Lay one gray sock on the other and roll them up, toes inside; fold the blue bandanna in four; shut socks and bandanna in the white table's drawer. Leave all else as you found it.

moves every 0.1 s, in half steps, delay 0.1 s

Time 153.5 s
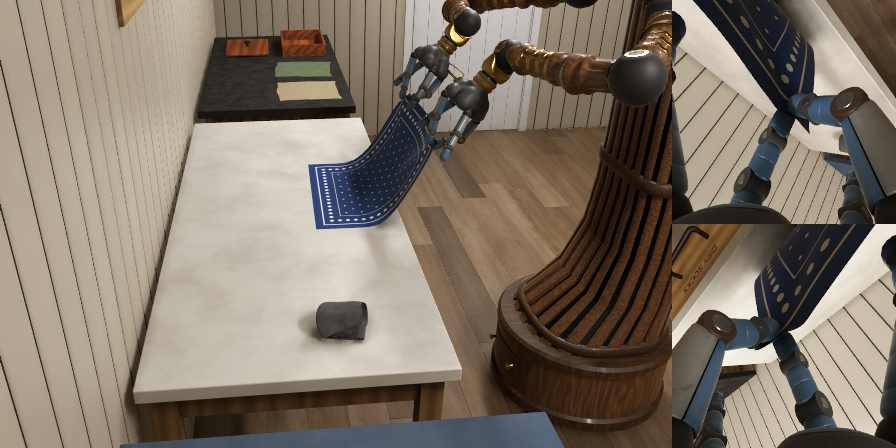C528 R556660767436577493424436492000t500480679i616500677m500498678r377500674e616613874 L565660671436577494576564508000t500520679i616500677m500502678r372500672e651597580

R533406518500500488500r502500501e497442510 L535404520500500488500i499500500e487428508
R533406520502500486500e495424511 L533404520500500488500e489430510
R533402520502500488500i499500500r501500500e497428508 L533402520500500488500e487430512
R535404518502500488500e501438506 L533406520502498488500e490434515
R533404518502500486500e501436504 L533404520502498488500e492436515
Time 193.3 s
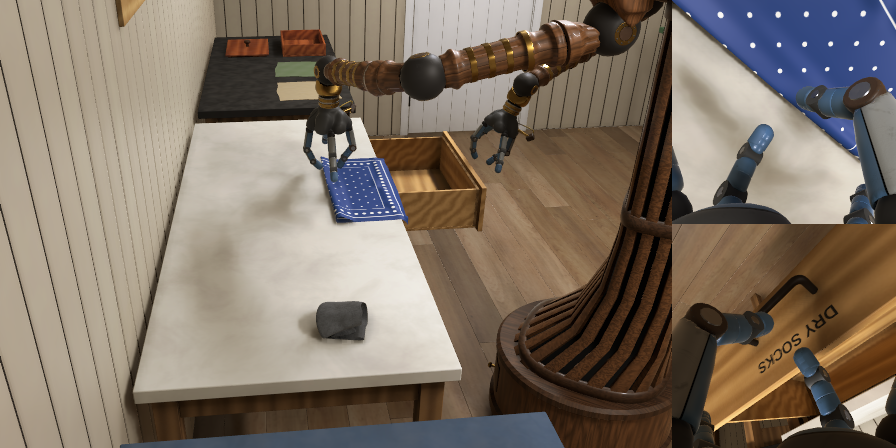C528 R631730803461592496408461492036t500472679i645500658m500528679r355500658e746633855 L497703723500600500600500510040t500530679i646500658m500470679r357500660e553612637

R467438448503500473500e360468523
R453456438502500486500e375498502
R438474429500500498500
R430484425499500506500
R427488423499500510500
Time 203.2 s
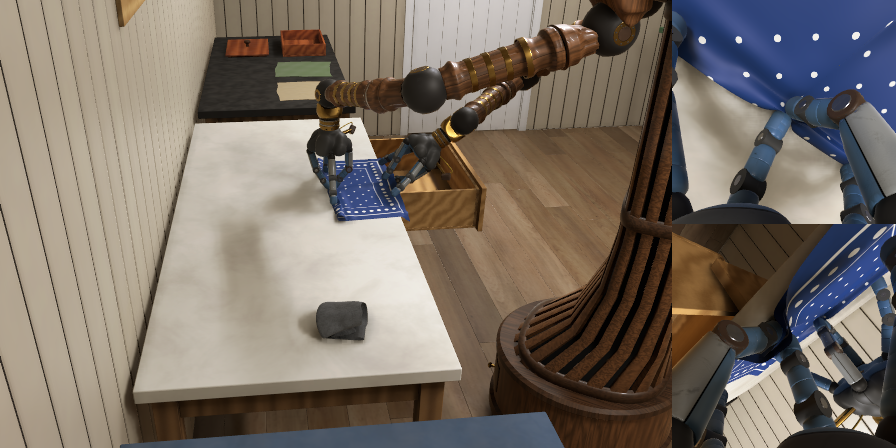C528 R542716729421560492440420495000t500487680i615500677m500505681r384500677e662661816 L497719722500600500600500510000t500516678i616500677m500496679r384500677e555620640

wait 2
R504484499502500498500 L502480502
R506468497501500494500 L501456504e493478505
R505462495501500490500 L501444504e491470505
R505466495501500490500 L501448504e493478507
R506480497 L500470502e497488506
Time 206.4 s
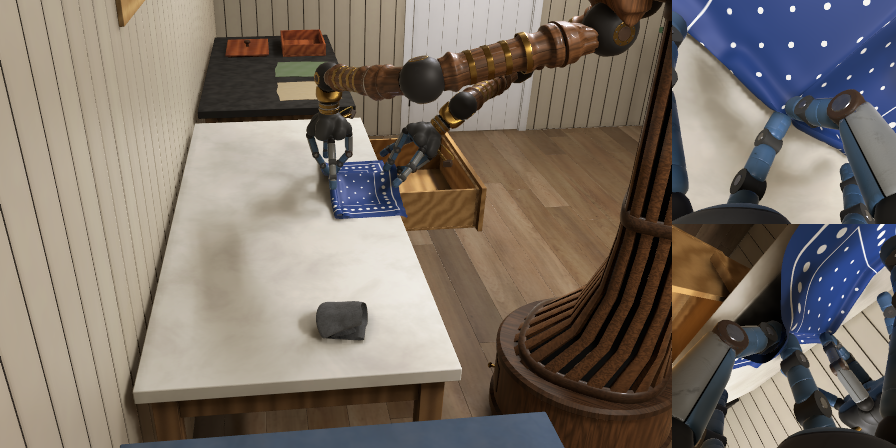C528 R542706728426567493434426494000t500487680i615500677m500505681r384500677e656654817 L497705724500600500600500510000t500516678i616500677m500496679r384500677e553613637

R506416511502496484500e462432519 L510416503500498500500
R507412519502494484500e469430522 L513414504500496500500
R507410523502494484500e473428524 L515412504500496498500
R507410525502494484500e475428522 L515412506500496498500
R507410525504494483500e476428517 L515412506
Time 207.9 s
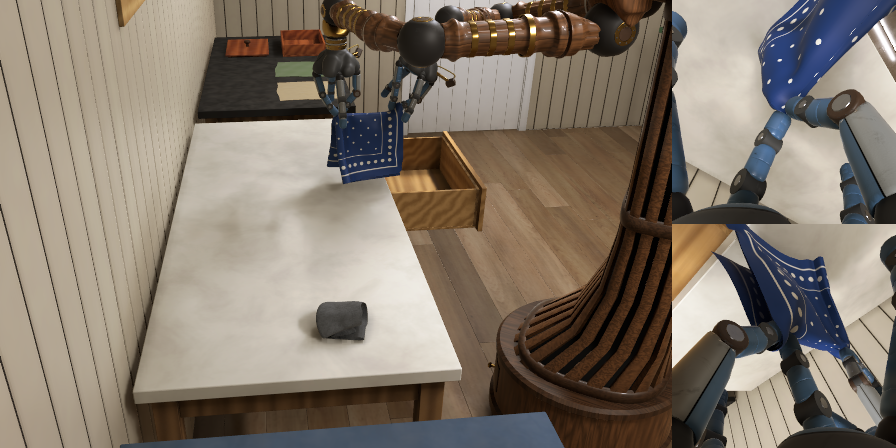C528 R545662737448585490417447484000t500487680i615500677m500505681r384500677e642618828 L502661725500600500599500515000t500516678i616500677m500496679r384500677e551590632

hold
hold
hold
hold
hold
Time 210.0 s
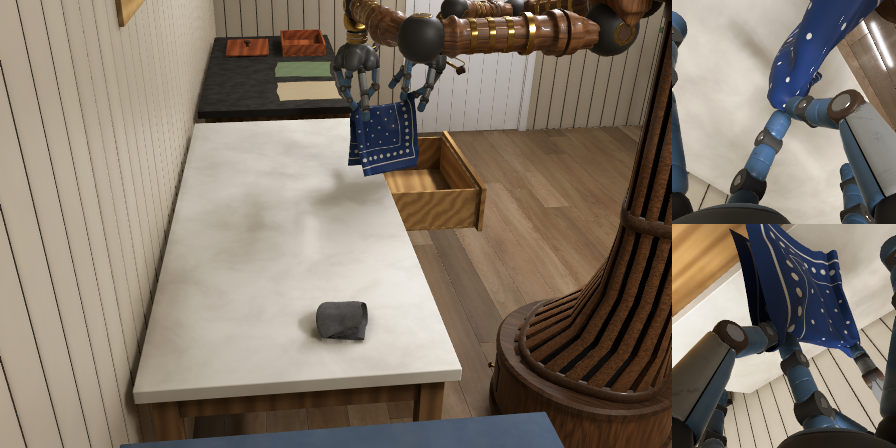C528 R557659757453587485417451473000t500487680i615500677m500505681r385500677e658616843 L519659735499600500597501522000t500516678i616500677m500496679r384500677e551589635

R549490592503482492500e575486547 L585492547500490498500e495500541
R549492594503482492500e574488541 L590492553500490498500e496500547
R551492594505482489500e565484534 L592492554500490498500e497502551
R549492592505484491500e564486530 L594494554500490500500e497502555
R549496584505484491500e562488526 L594496552500492500500e497504557
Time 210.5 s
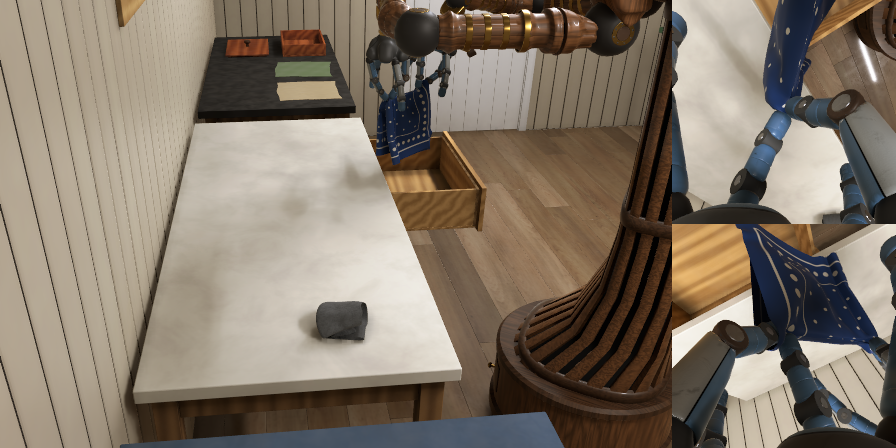C528 R571657783463591480420458457000t500487680i615500677m500505681r385500677e680613856 L543657749500600500595500532000t500516678i616500677m500496679r384500677e550588645

R553498578505484491500e557492521 L593498550500492498500e498504561
R557500567503486494500e561496518 L595500546500494498500e502506560
R560502559503488496500e563496516 L595502544500496500500e504506562
R563502552505488495500e558496512 L597504544502496500500e504508564
R565504550503488496500e560498510 L599504543502496498500e509508567
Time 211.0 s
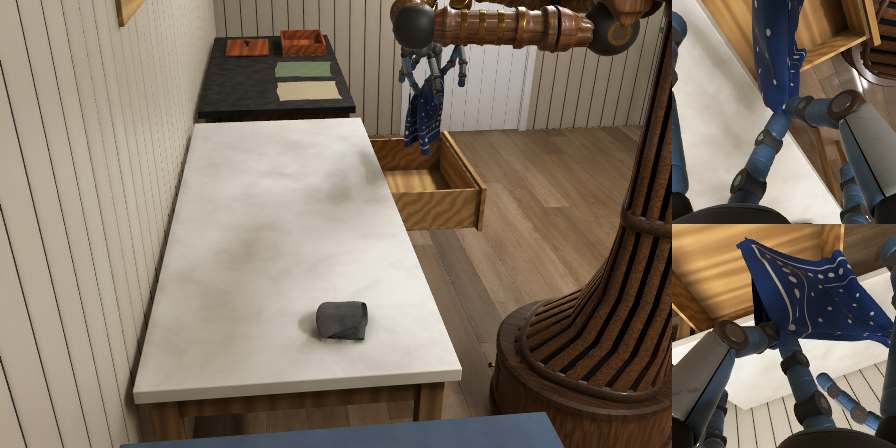C528 R586657804470593478425463444000t500487680i615500677m500505681r385500677e700611863 L569657764499600499592501539000t500515678i616500677m500496679r384500677e550588661

R563504550503488496500 L596504542500496498500e511506569
R561504550503488496500 L594504542500496500500
R561504550503488496500 L596504542500496500500
R563502550503488496500e555492501 L596504542502496498500
R563502548503488496500e557490501 L596504542502496498500
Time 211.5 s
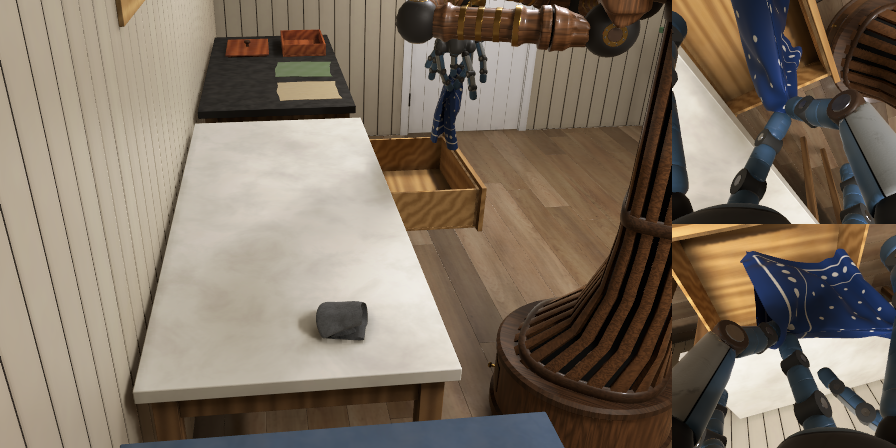C528 R604659819476595478432467435000t500487680i615500677m500505681r385500677e719611865 L596659776499600499590501543000t500515678i616500677m500496679r384500677e554589682

R563504548503488496500e556494499 L596504540500496500500
R565512546503488496500 L596512536500496500500
R566522540503490496500 L593522532
R566540526 L590540522e534526562
R562556514502498498500 L582558511502500500500e531530550
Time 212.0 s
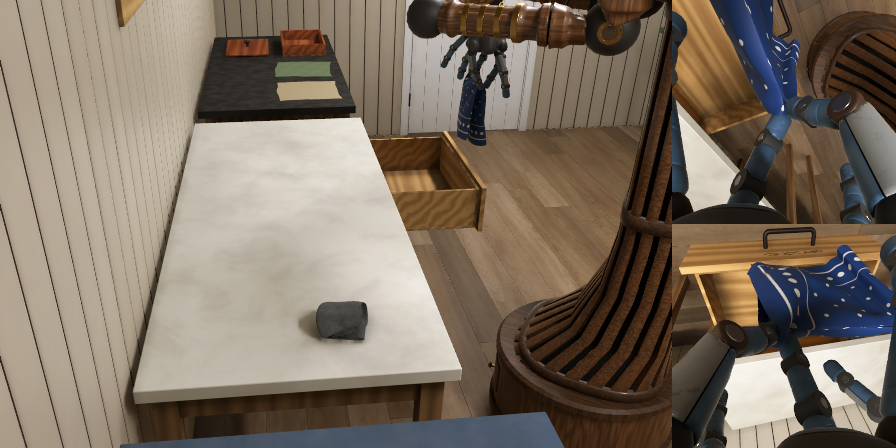C528 R623663832481596478439471427000t500487680i615500677m501505681r385500677e737612864 L623662788500600499589501546000t500515678i616500677m499496679r384500677e563592703

R549570504 L563572504e525542535
R530580500 L540584499e517552518
R506584497 L510586497e508550503
R483582496 L485584494e500550488
R465572495 L463576493e493542477
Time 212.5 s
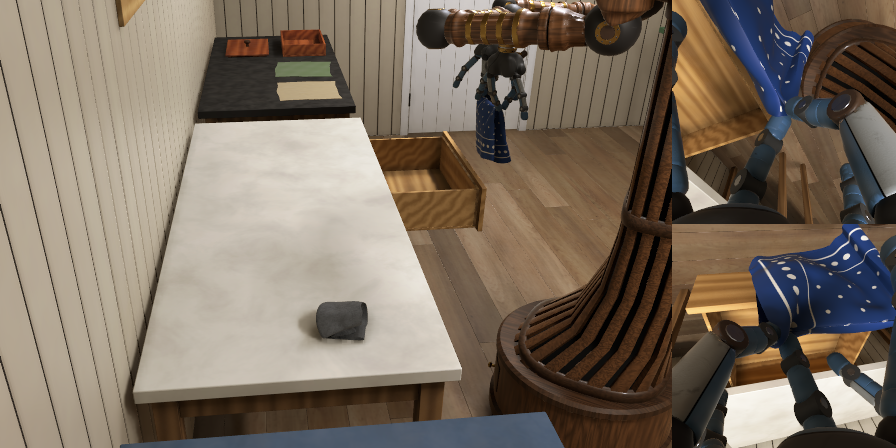C528 R633683834482596478439472426000t500487680i615500677m501505681r385500677e749623858 L637683791499600499589501546000t500515678i616500677m499496679r384500677e570602712

R451560492 L446564491e486532468
R438544490 L436546488e481522460
R430528491 L426530488e478512458
R426522492 L424524488e481508462
R426522490 L426524490500498502500e483508464
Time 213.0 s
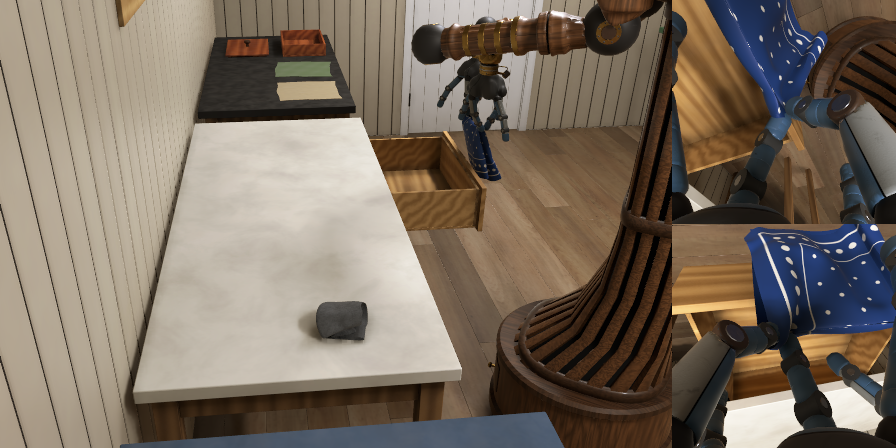C528 R618699833483596478439472426000t500487680i615500677m501505681r385500677e734630858 L622698789500600500589500546000t500515678i616500677m499496679r384500677e566610704

R428524491 L428526489501490506500e488506473
R428528491 L430530489502484512500e491504481
R430530491 L432532491500480516500e497506490
R432532491 L434532491500480518500e499506496
R434538491 L436538490500480518500e502510498
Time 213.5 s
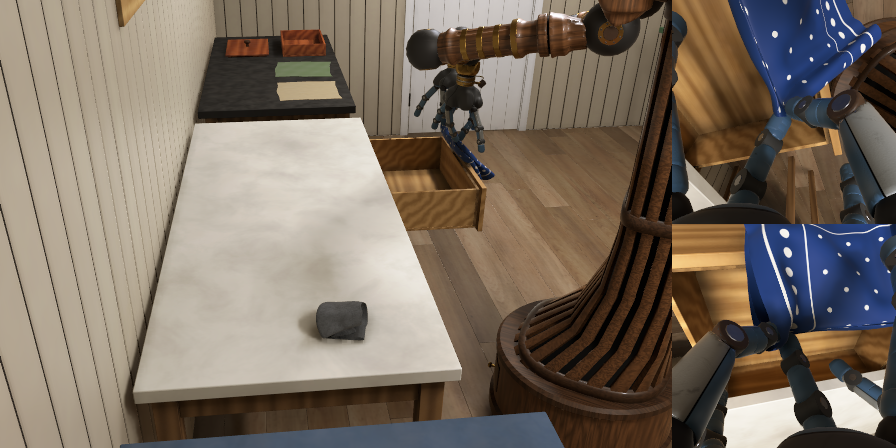C528 R597707831483596478439472426000t500487680i615500677m501505681r385500677e713634857 L602707787493600499583506555000t500515678i616500677m499496679r384500677e562611696

R438544492 L440544492502484514500e504518499
R443548493 L444552491501490508500e503522494
R449554493 L448556491e503526492
R453558492 L451560492e505532491
R457560494 L455562494e507534493
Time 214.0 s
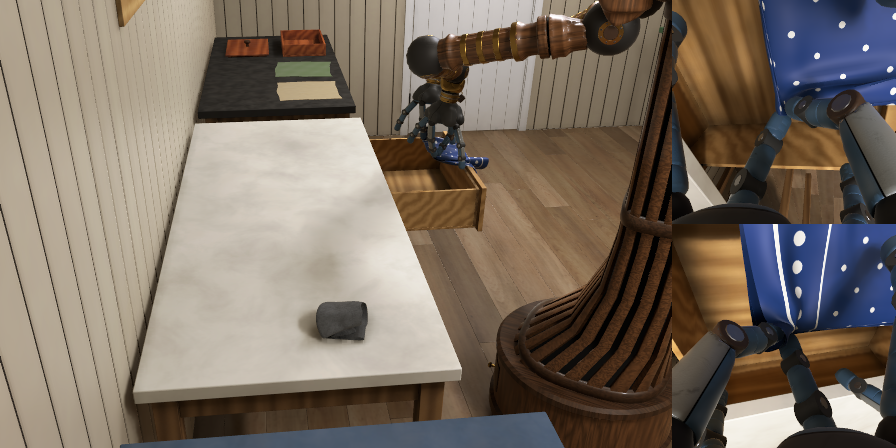C528 R580721829483596478439472426000t500487680i615500677m501505681r385500677e695638852 L584721785483599498575514565000t500515678i616500677m499496679r384500677e563616694

R459560495 L459560491e507530495
R461560495 L461560493
R463558495 L461558495
R463556495 L465558493
R465554495e447512465 L465556493e515528504
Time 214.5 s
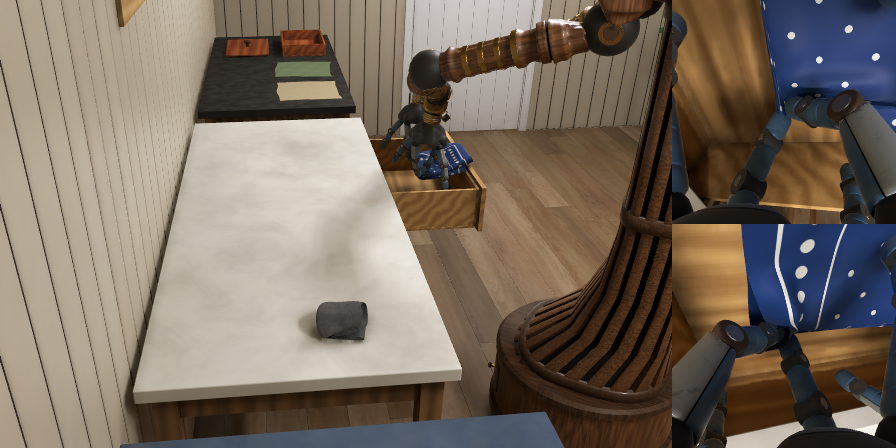C528 R568739828483596477439472426000t500487680i615500677m501505681r385500677e682645843 L572738784483599498575514565000t500515678i616500677m499496679r384500677e565625693

R467552494 L467554494
R467550496 L467550496
R467548494 L467550494
R467548494 L465548495e517528510
R469544494 L471546494e518524514
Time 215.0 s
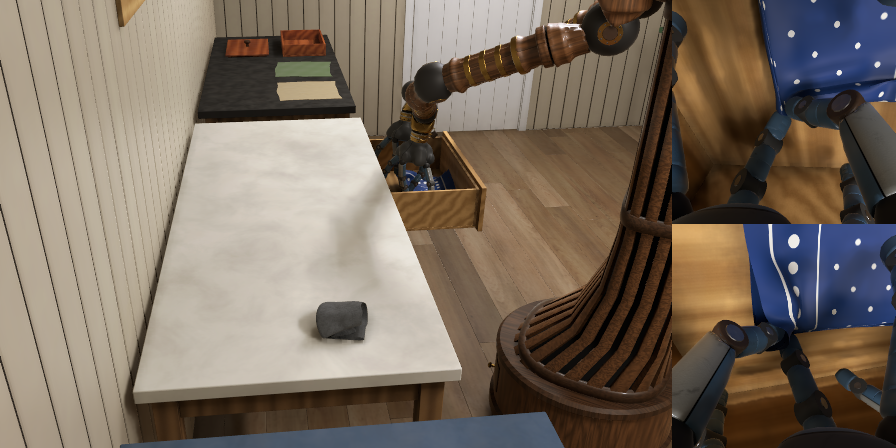C528 R558754827483596477439472426000t500487680i615500677m501505681r385500677e667649832 L562754783483599498575514565000t500515678i616500677m499496679r384500677e569633693

R483524496 L483526496
R496504499
L502496498
L502498498
hold
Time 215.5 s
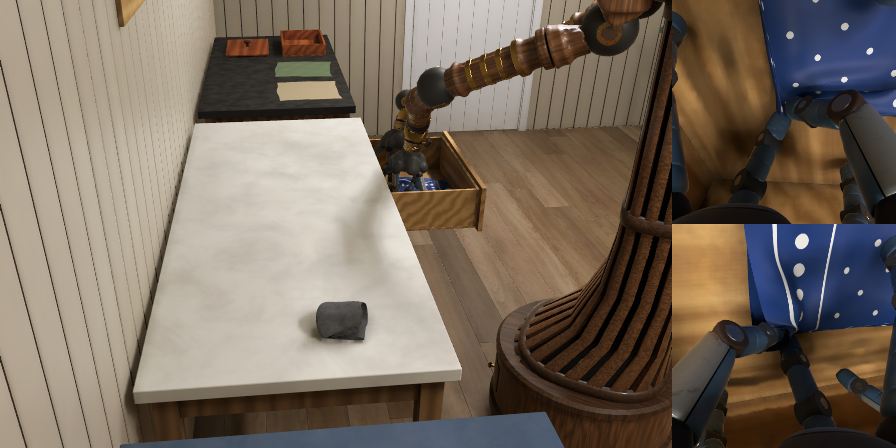C528 R554760827483596478439472426000t500487680i615500677m501505681r385500677e660650826 L558760783483599498575514565000t500515678i616500677m499496679r384500677e570636694

R502498498
R501498496
R499498494
L501498496
hold
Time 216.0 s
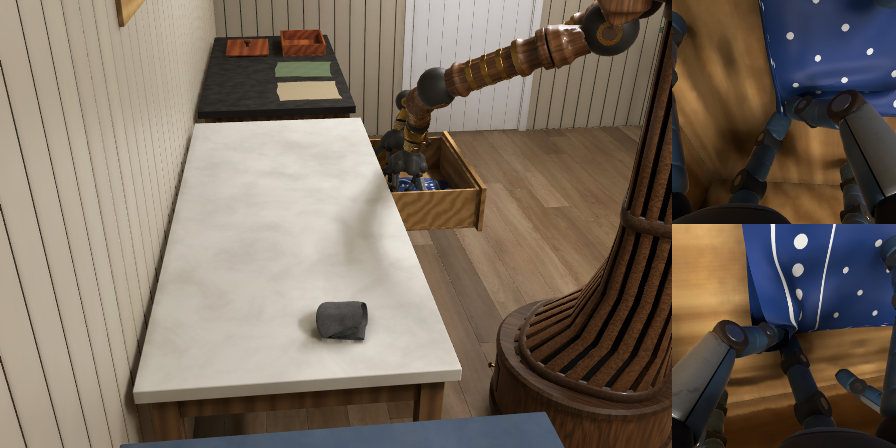C528 R553761826483596478439472426000t500487680i615500677m501505681r385500677e660650826 L558760783483599498575514565000t500515678i616500677m499496679r384500677e571636694

hold
hold
hold
L500498498
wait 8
Rt500506495i507500497m499491495r493500497 Lt500496498i506500497m501506496r493500497
Rt500495498i519500489m499508499r481500490 Lt500502500i517500491m501493499r483500491
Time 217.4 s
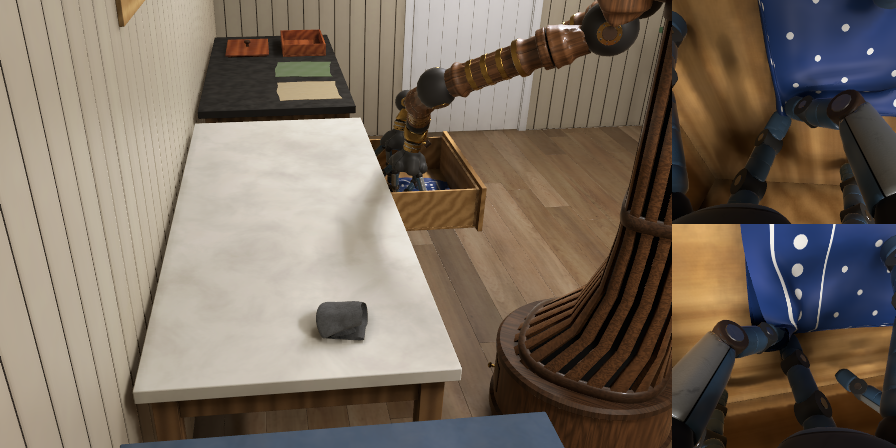C528 R553761826483596478439472426000t500487680i615500677m501505681r385500677e660650826 L558760782483599498575514565000t500515678i616500677m499496679r384500677e571636694

Rt500487498i522500486m499522500r476500486 Lt500506501i524500485m501483500r477500486
Rt500487500i520500487m499527500r481500487 Lt500508501i521500486m500482500r482500488
Ri512500491m500521499r487500490 Lt500505501i513500490r488500491
Ri508500494m500509498 Li507500494m500494501r492500493
Rm500502499
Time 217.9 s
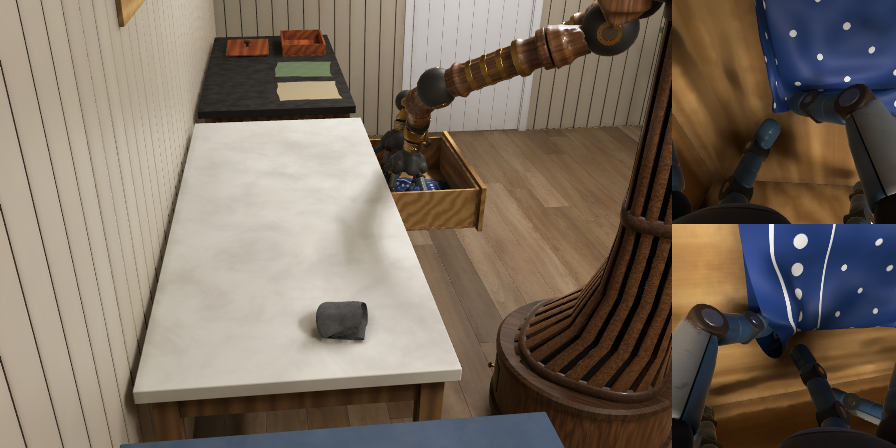C528 R553761826483596478439472426034t500473679i643500660m500526680r358500661e660650826 L558760782483599498575514565023t500522679i643500661m500480678r359500662e571636694

Li502500498
Lr497500497
hold
Ri502500498 Lr497500497
R504494497 L502496498r496500496
R512474500 L510482497
R521450505i503500497 L516466496
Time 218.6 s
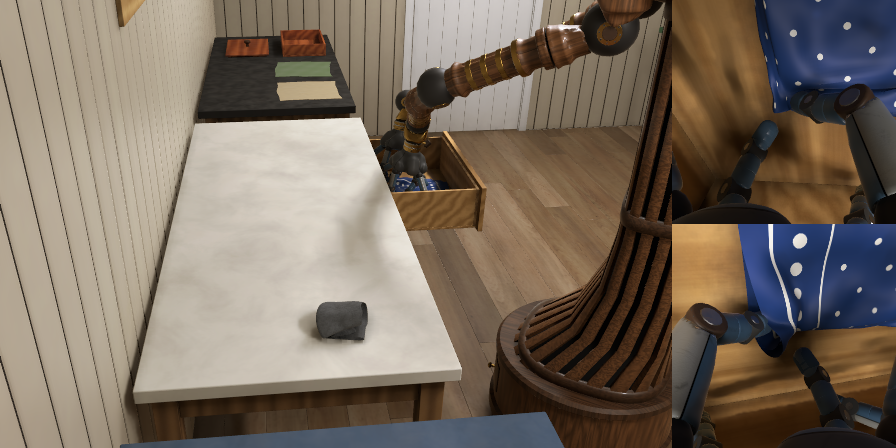C528 R553760826483596478439472426037t500472679i644500660m500528679r354500658e661650826 L558760782483599498575514565026t500523679i646500657m500478679r357500660e570636694

R533436508e542480545 L520456497
R541430507e549478548 L522456497
R549426506e557480547 L528452498
R557422505e563482546 L536446499
R563420504500502498500e566480544 L540440501
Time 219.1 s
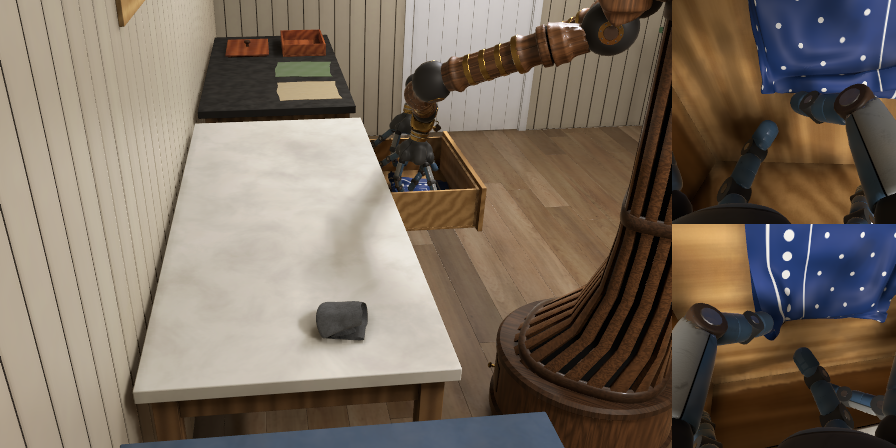C528 R563744828482596479439472426037t500472679i644500660m500528679r354500658e676645840 L564749782483598499575514565026t500523679i646500657m500478679r357500660e566630691

R569424503500504498500e566478540 L544442500
R571426503499508496500e565478536 L540440499
R573430500499512496500e564482530 L537436493
R573432500499512496500e564480528 L528434484499498496500
R575432502499512496500 L519434477501496490500e481470476
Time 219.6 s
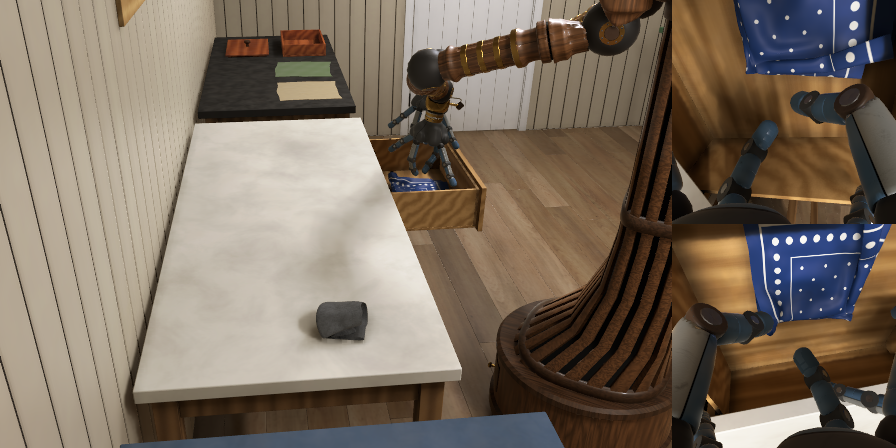C528 R582723829481596482434474430036t500472679i643500660m500528679r354500658e698640852 L575732782483598499575514565026t500523679i646500657m500478679r357500660e562622690

R575432500499514494500 L510434472500494488500e479470466
R575430500501514494500 L508432469500494488500e481474462
R575430502501512496500 L506434467500494488500e483478460
R575432502499512496500 L506434467500494488500e482474458
R575432502499514494500 L505434465500494488500e485476460
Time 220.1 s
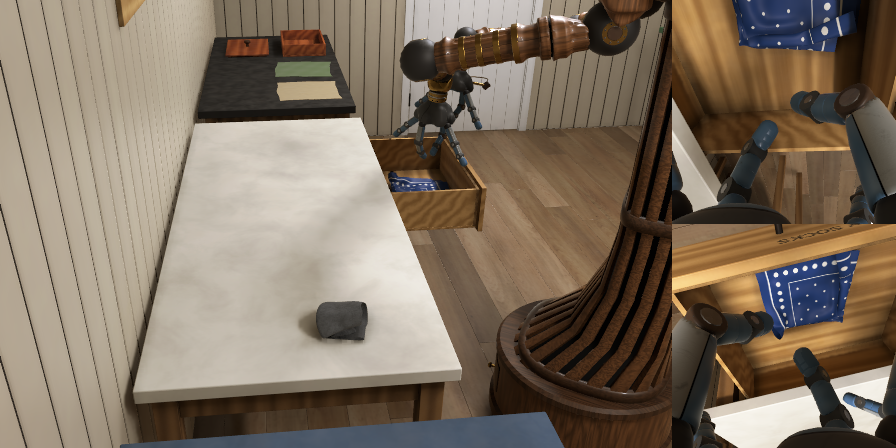C528 R603704831481597486425477439036t500472679i643500660m500528679r354500658e719633858 L579714775492600500572506569026t500523679i646500657m500478679r357500660e556613679

R571434503501514496500 L506436469500494488500e487480461
R544458500501508496500 L503460479e493488479
R516486498 L501486492
R500498500498500498500
L500502498500500498500
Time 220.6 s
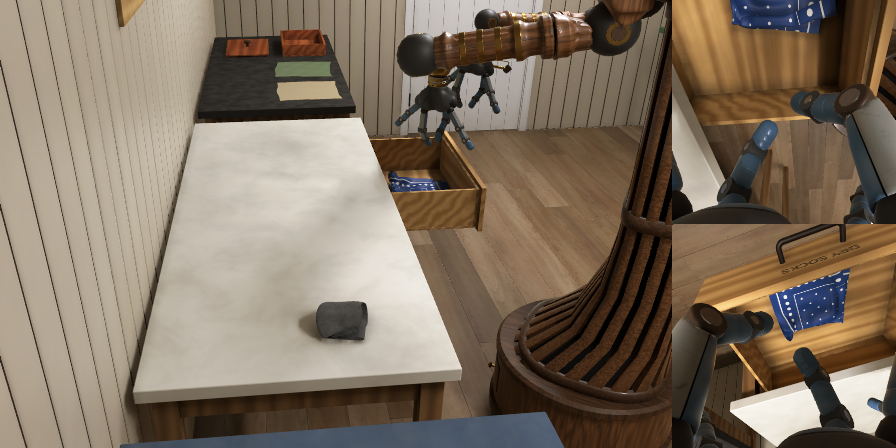C528 R617691831482598489419479446036t500472679i643500660m500528679r354500658e732628859 L580701769499600500570500571026t500523679i646500657m500478679r357500660e553608670

R500498498
hold
hold
L500496498
R502496498
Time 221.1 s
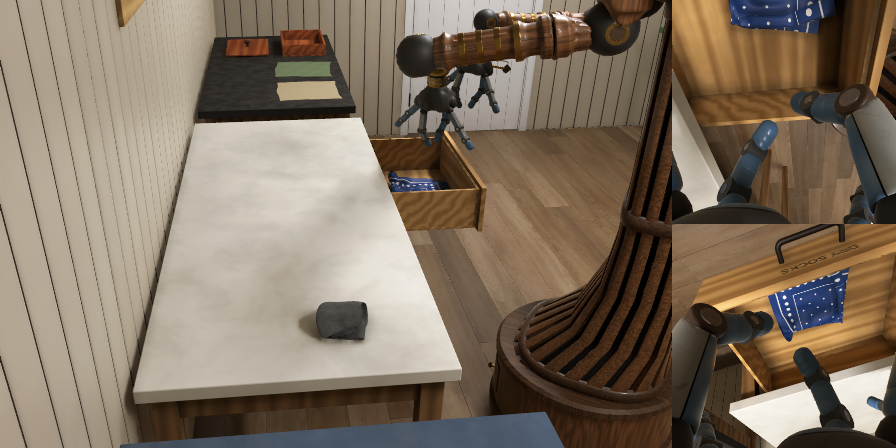C528 R617691831482598488419479446036t500472679i643500660m500528679r354500658e732628859 L580701769500600500570500571026t500523679i646500657m500478679r357500660e553608670

L499498496
hold
R499498496
hold
R503502496500502500500t500498500m500501500 L493494481500498500500t500505500m500495500
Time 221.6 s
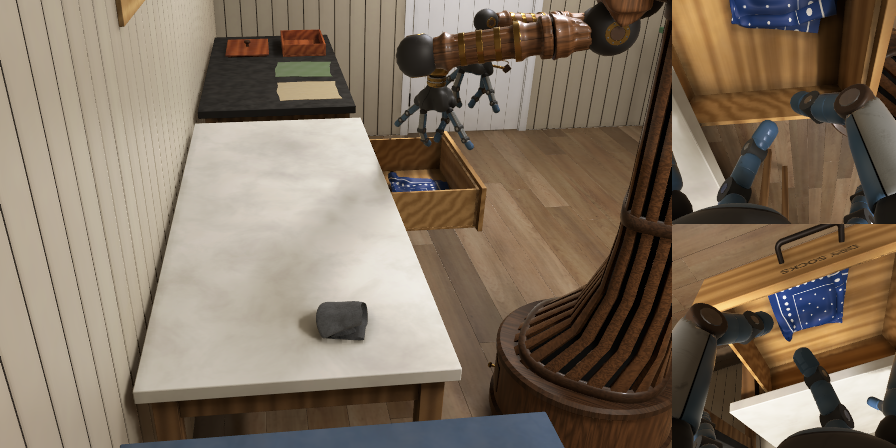C528 R617691831482598488419479446036t500472679i643500660m500528679r354500658e731628859 L580701769500600500570500571026t500523679i646500657m500478679r357500660e553608670

R511508490500506502500 L474482443500494500500t500510500m500490500e489486445
R516512484499510504500 L460474412500490500500t500515500m500485500e486480411
R515512480499512506500m500501500 L459472401500490500500t500516500m500482500e491482402
R516512482499512506500 L459472403500490500500t500517500m500481500e495480404
R516514484499510506500 L457474405500488498500t500517500m500481500e500476407
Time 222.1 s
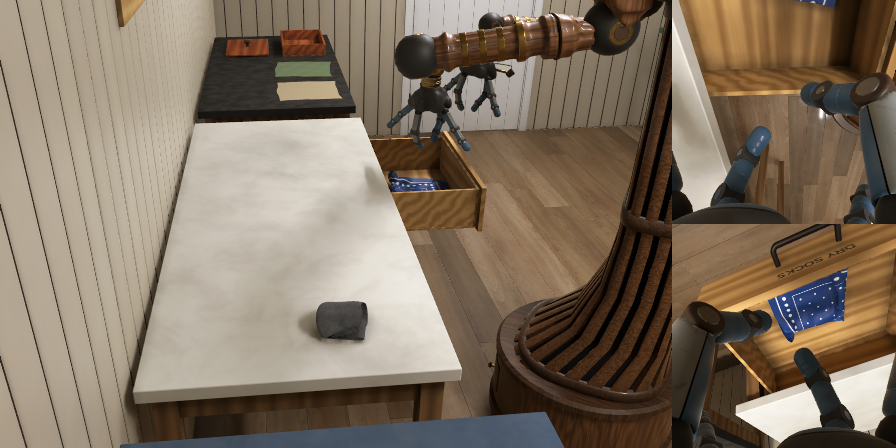C528 R619694829479597489416476452039t500470679i643500660m500529679r354500658e736631857 L572696752499600500566500576056t500538679i646500657m500463679r357500660e551604652

R516516486497510504500 L457476407498488498500t500517500m500482500
R516514484497510504500 L457474407498490500500t500517500m500482500
R516514484499510504500 L461478404498490500500t500514500m500484500e516480407
R516514484499510506500 L463486400498488500500t500509500m500490500e520480411
R516512484499512506500 L464492398498488500500e526484408
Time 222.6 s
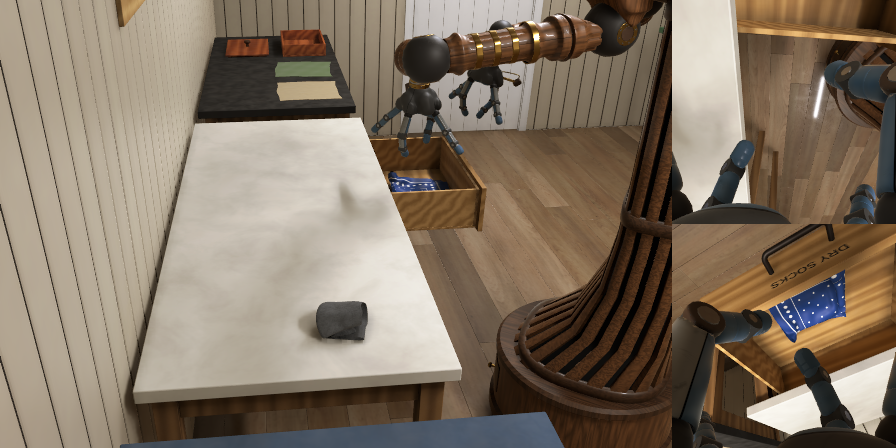C528 R623698825473596489413471461040t500470679i643500660m500530679r354500658e745638853 L561690726500600501557500582111t500566679i646500657m500435679r357500660e553598624

R516514484499512504500 L467498400500490498500e532492409
R516514484499510504500 L467500400500490498500e537488410
R516514486499510504500 L468502397498488500500e539488416
R516514486499510506500 L469500399498488500500e542492422
R516516486499510506500 L469500401498488500500e545492426
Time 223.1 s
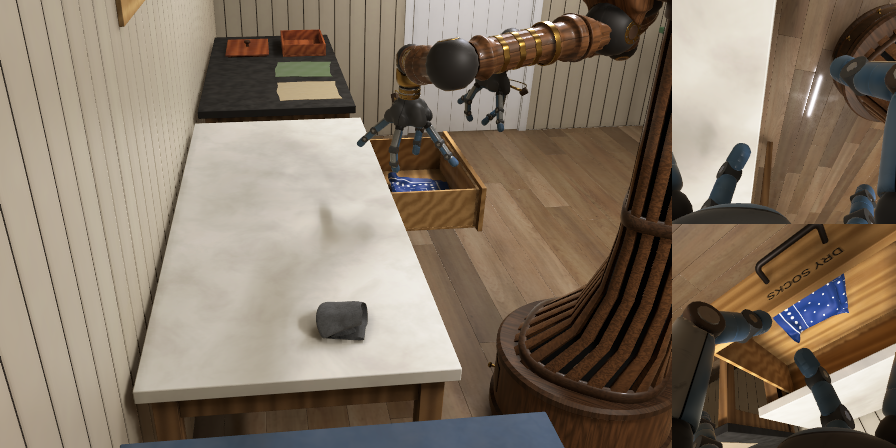C528 R627702821467594491411466471040t500470679i643500660m500530679r354500658e753645846 L551689698500600501548500588119t500570679i646500657m500431679r357500660e564594597

R516514486499512504500 L469500399498488500500e547490429
R516514486497512504500 L469500399500488500500e550488433
R514516486497510504500 L469500399500488500500e550490439
R514516486499510504500 L469500399498488500500e549492445
R515516488499510506500 L469500399498488500500e548488449
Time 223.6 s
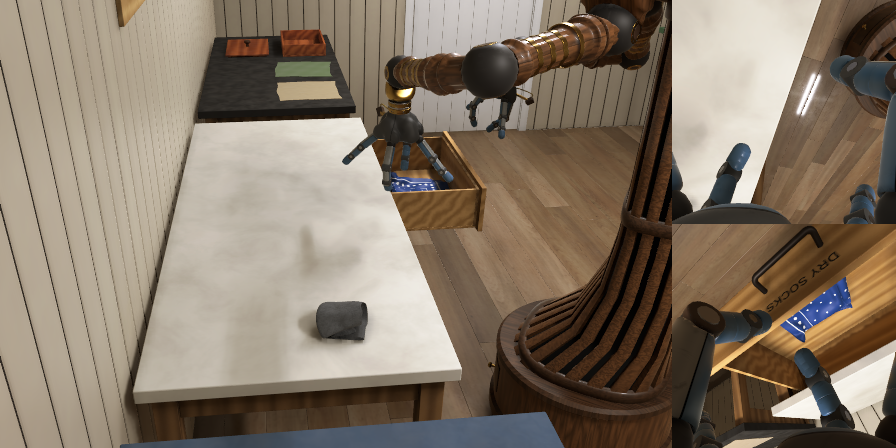C528 R631707817461592493410460482040t500470679i643500660m500530679r354500658e761651839 L542689670500600501537499593119t500570679i646500657m500431679r357500660e578592575

R513518490499510506500 L469500401500490500500
R511518489499510504500e518510482 L469498401500490500500
R511520489499508504500e514482498 L469498399498488500500
R511528490e510472515 L469502399498488502500
R511532490e503470522 L469502401498488502500
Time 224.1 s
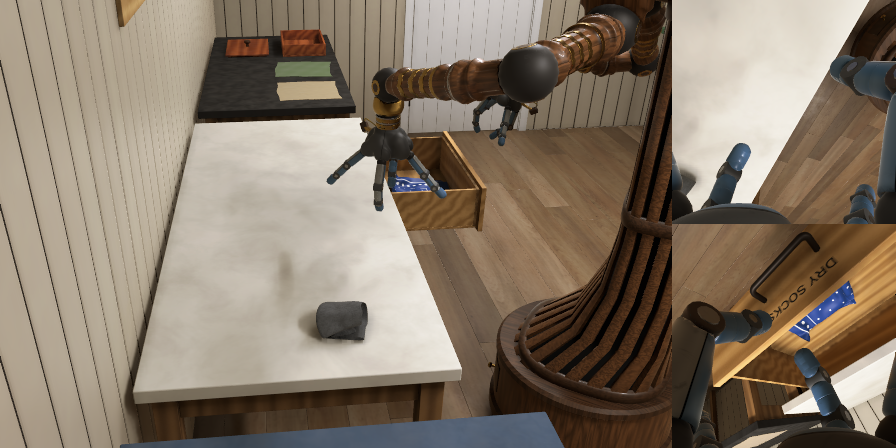C528 R634712814456590496411456491040t500470679i643500660m500530679r354500658e767654833 L532690641501600501527499596119t500570679i646500657m500431679r357500660e593589562

R509530491e500476518 L469498401498488500500
R507532493498500502500e503494504 L469500401498488500500
R505534495 L469500401500488500500
R505534493e499506496 L471498401500488502500e526502484
R505532493500500502500e493488511 L471498401498488502500e520498487
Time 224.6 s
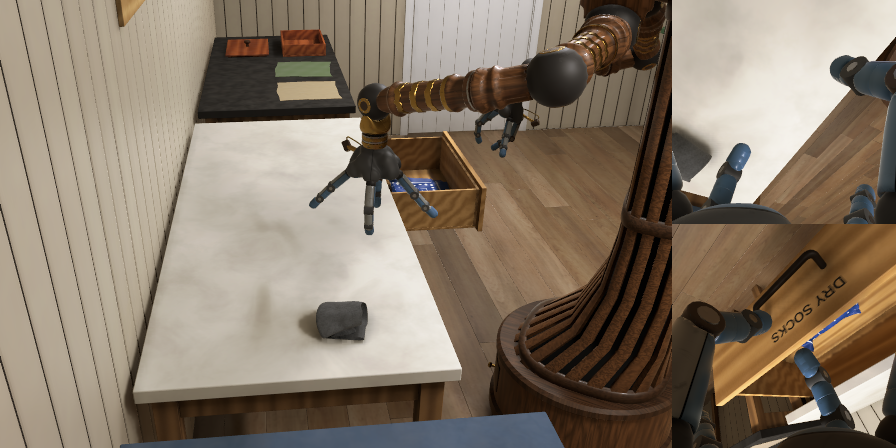C528 R635722812455589495411455492040t500470679i643500660m500530679r354500658e769650836 L523690613501600501516499599119t500570679i646500657m500431679r357500660e603589554

R505532495e492484515 L469500401498488500500e515504492
R504534497e495498505 L469500401498488500500e511506494
R505534495e498504500 L471498401498488502500e508506497
R505532495500500502500e502514488 L471498401498488502500e502508500
R505532495 L471500401498490500500e498512502
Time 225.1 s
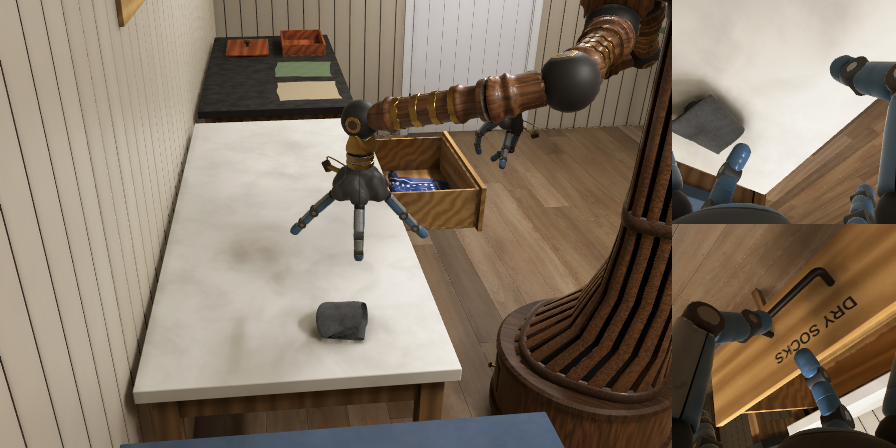C528 R636732810454589496411454491040t500470679i643500660m500530679r354500658e767649837 L513691585500600501504499600119t500570679i646500657m500431679r357500660e608590552

R503534496 L469500401498490500500e487510508
R503534496500500502500e495508495 L469498401498488502500e485510510
R503526496e493496505 L476496423498490502500e487508508
L491498463
hold
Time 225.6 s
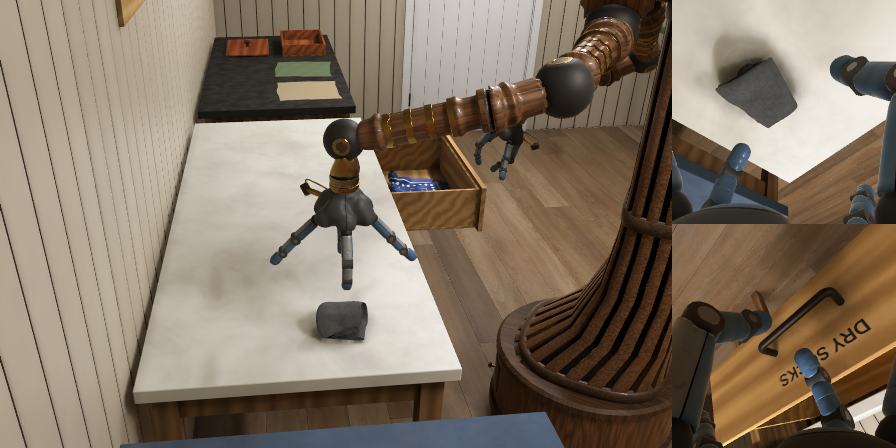C528 R636741808453588496412453491040t500470679i643500660m500530679r354500658e767652835 L505691558501600501494499600119t500570679i646500657m500431679r357500660e606593553

L503496504
R502500502
L501512492498502500500
L500540470500508500500
L501562460500512500500
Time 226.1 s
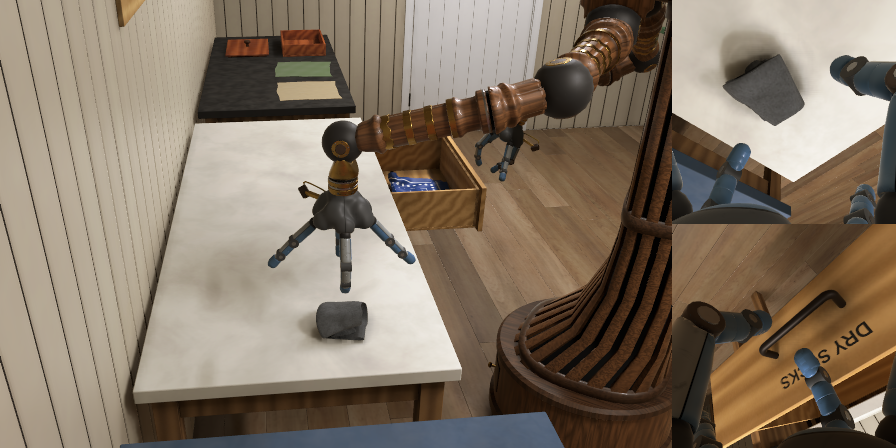C528 R636741809453588496412453491040t500470679i643500660m500530679r354500658e767652835 L504692556500600500495500600119t500570679i646500657m500431679r357500660e605594554

L499566464500510502500e489540511
L501560478498506502500
L503554490498504500500
L502550498
L502550502
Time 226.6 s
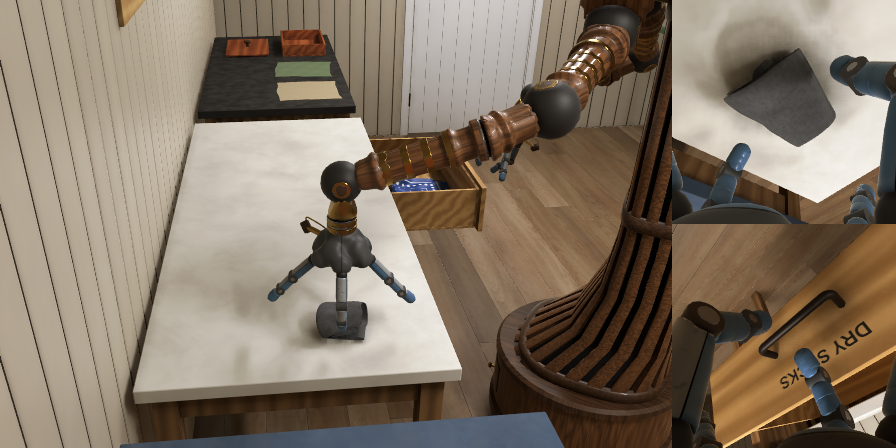C528 R636741808453588496412453491040t500470679i643500660m500530679r354500658e767652835 L504710548501600501503499600119t500570679i646500657m500431679r357500660e602606557

L502540502
L502518500
hold
hold
L504496501
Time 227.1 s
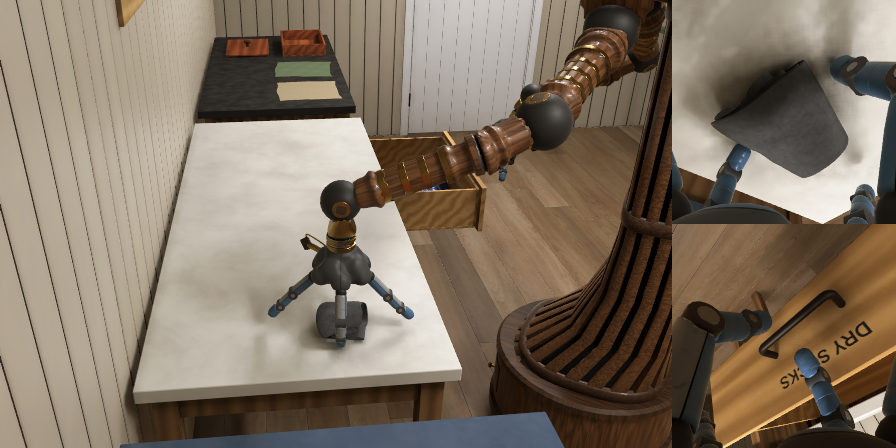C528 R636741808453588496412453491040t500470679i643500660m500530679r354500658e767652835 L504719548500600500503500600119t500570679i646500657m500431679r357500660e601611559

Lt500495500m500505500r497500497
hold
Lt500495500m500505500
Lt500495500m500505500r497500497
Lt500495500m500505500
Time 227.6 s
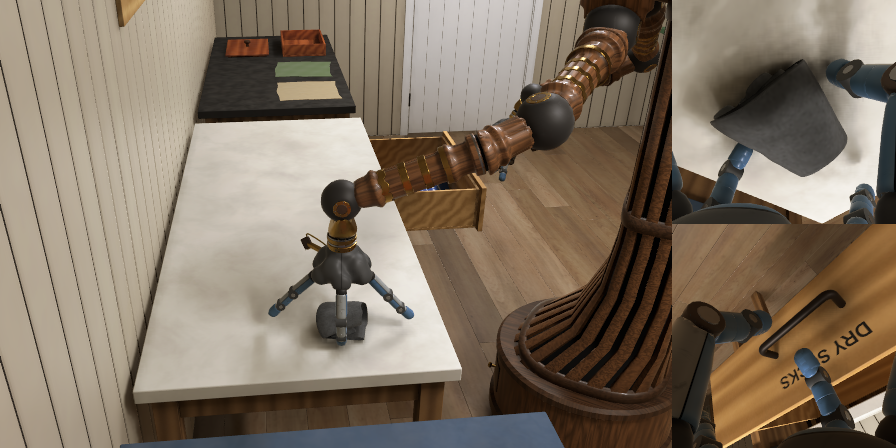C528 R636741809453588496412453491040t500470679i643500660m500530679r354500658e767652835 L504718548500600500503500600110t500565679i646500657m500435679r357500661e601611559

Lt500495500m500505500
Lt500494500m500505500
Lt500494500m500505500
Lt500494500m500505500
Lt500494500m500505500
